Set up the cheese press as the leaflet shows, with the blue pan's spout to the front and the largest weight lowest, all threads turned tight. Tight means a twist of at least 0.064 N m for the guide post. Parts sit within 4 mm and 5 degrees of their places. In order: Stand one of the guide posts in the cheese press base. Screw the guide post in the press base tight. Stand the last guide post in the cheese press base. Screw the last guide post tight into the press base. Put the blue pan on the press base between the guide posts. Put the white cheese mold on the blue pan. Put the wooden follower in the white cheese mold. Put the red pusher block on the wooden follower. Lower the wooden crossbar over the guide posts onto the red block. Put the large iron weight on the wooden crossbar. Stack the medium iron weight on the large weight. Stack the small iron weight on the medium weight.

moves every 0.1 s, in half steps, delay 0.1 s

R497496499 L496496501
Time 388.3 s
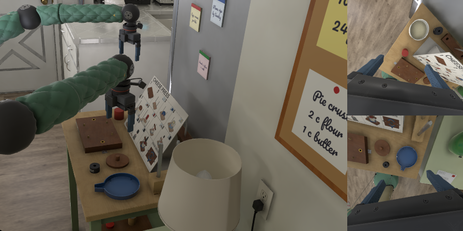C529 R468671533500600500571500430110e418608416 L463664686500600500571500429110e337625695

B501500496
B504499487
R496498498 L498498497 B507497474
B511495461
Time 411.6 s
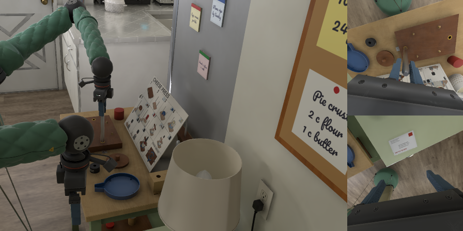C529 R454671427500600500515500401110e344608363 L443700600500600500492500600023e390617711

L498498501500392500500
L498496501500392500500e503474486
L498498501500392500500
L497498502500390500500
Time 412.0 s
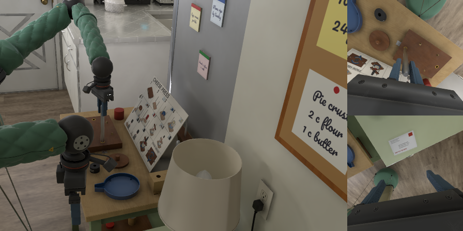C529 R454671427500600500515500401110e344608363 L443700600500600500423500564023e389611709

L497498502500394500500e501474484
L497498502500392500500
L498496501502398499500
L498498501500436500500
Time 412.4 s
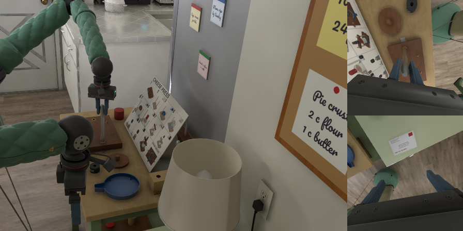C529 R453671427500600500515500401110e344608363 L443700600500600500400500494023e388606707

L498496501500474500500
hold
L497498502500500500487
hold
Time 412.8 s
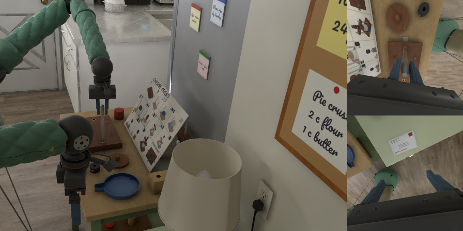C529 R454671427500600500515500401110e344608363 L443700600500600500402500482023e388605707

hold
hold
L497498502500508500500e505498494
L497498502500544500500e507508500
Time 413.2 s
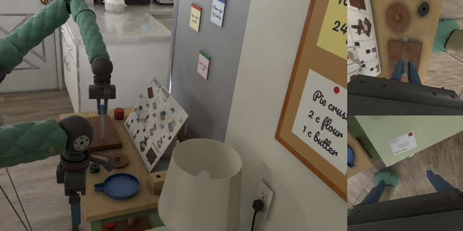C529 R454671427500600500515500401110e344608363 L443700600500600500401500484016e388605707

L497498502500584500500
L498498501500606500500e514532510
L498498501500608500500
L498498501500608500500e513530508
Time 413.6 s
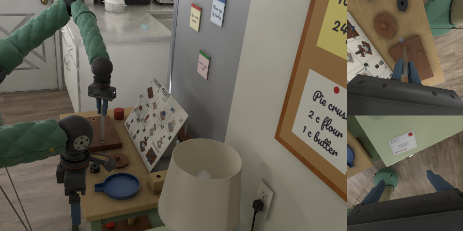C529 R453671427500600500515500401110e344608363 L443700600500600500414500550016e389610709

L498498501500606500500
L498498501500608500500e511526505
L498498501498610501500
L500498500498608501500e512524504
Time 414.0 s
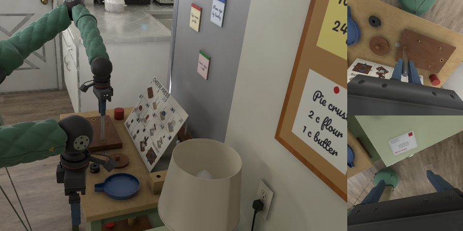C529 R453671427500600500515500401110e344609363 L442700600500600500474500597016e390616711

L500498500500608500500
L500498500500608500500e511522502
L500498500500608500500
L499498498500608500500e511524502
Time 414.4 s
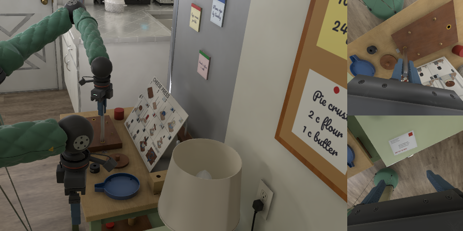C529 R453672427500600500515500401110e344609363 L442700600500600500550500587016e391621713

L499498498500610500500
L499498498500610500500e512520499
L499498498500608500500
L498498497500610500500e512520499
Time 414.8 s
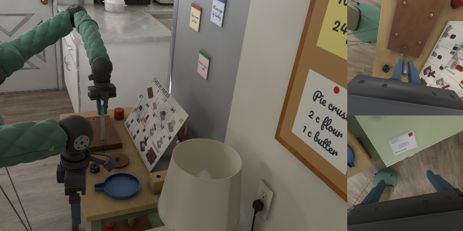C529 R454671427500600500515500401110e344609363 L443700601500600500597500525016e391625714

L498498497500608500500
L498498497500606500500e512518499
L498498497500608500500
L496498498500606500500e511518498
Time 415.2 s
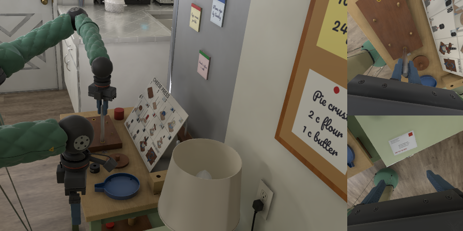C529 R454671427500600500515500401110e344608363 L443700601500600500586500449016e392629715

L496498498500608500500
L496498498500610500500e511518498
L496498498500608500500
L496498498500608500500e511516498
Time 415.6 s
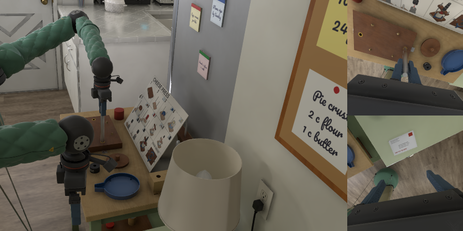C529 R454671427500600500515500401110e344608363 L443700600500600500525500403016e393633715

L494498499500610500500
L494498499500610500500e509518499
L494498499500610500500
L496498501500608500500e508516497
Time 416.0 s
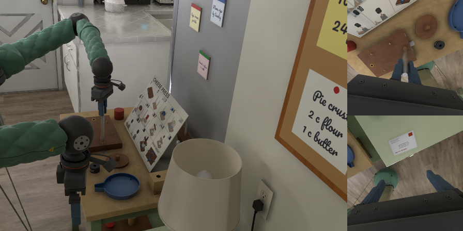C529 R454671427500600500515500401110e344608363 L443701600500600500449500414016e394636716

L496498501500602500500
L496498501500562500500
L496498501500524500500
hold
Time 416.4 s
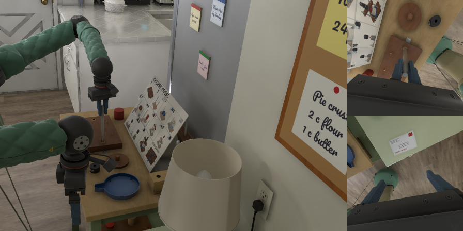C529 R453671427500600500515500401110e344608363 L443701600500600500414500448016e394638716

hold
L497498502500500500510
L497498502500500500507
hold
hold
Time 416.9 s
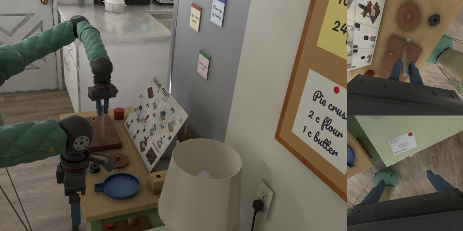C529 R453671427500600500515500401110e344608363 L443701600500600500414500449026e394638716

L498498501500492500500
L498498501500456500500e505490494
L498498501500418500500
L497496502500398500500e502488496
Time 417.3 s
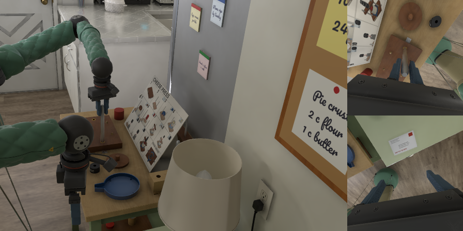C529 R454671427500600500515500401110e344608363 L443701600500600500427500432023e394637716

L497498502500394500500e503484493
L498498501500394500500
L498498501500394500500e504488495
L498498501500394500500
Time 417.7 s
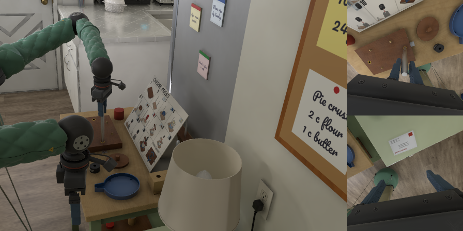C529 R453671427500600500515500401110e344608363 L443701600500600500495500400023e393633715

L497496502499396498500e499484496
L497498502499394498500
L497496502500396500500e503484493
L498498501500394500500
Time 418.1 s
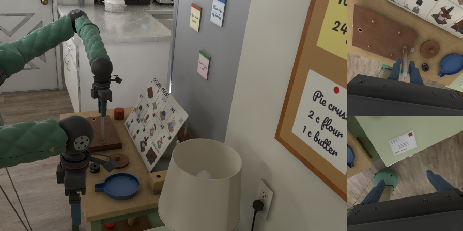C529 R453671427500600500515500401110e344608363 L443701600500600500565500424023e392630715

L498498501500394500500e504484492
L498498501500394500500
L498496501500394500500e503482491
L496498501500396500500
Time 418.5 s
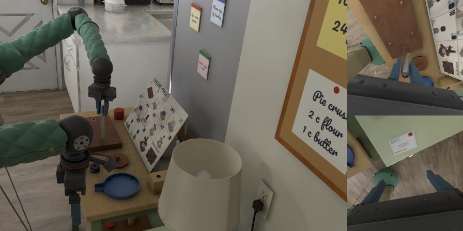C529 R454671427500600500515500401110e344608363 L443701600500600500600500492023e392626714

L497496502500394500500e502480492
L497498502500394500500
L498498501499394498500e502480489
L498498501502394499500
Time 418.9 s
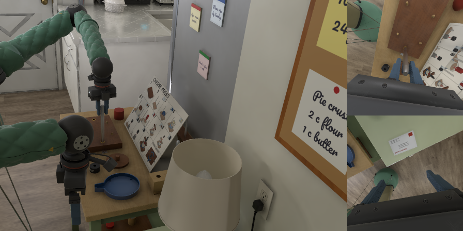C529 R453671427500600500515500401110e344608363 L443701600499600500577501564023e391622713

L498496501500394500500
L498498501500396500500e503482491
L497498502500402500500
L497498502500438500500
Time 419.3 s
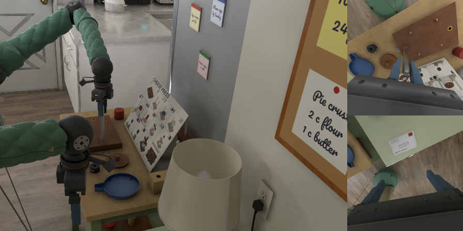C529 R454671427500600500515500401110e344608363 L443701600500600500512500599023e390618712

hold
L498498501500496500500
L498498501500500500487
hold
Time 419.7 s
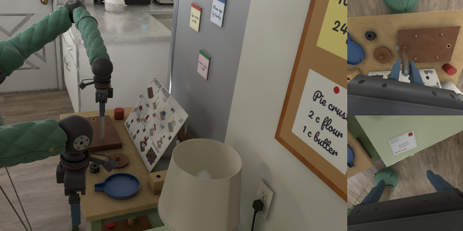C529 R453671427500600500515500401110e344608363 L443701600499600500493500600023e390618711

hold
hold
L497498499499508498500
L497498499499542498500e506506498
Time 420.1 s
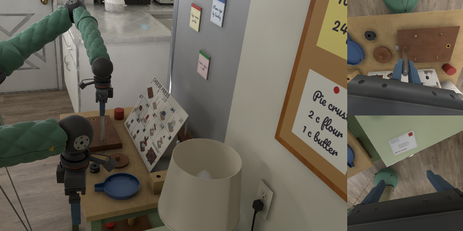C529 R454671427500600500515500401110e344608363 L443701600499600500493500600015e390618712

L497498499500580500500
L497498499499600498500e509524503
L497498499499606498500
L497498499500606500500e509522503
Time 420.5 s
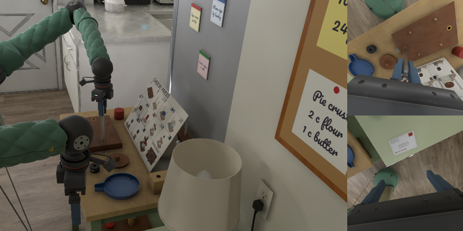C529 R454671427500600500515500401110e344608363 L443701600500600500548500588016e391621713

L497498499499608498500
L497498499499608498500e508524504
L497498499498606501500
L497498499498604501500e510520500
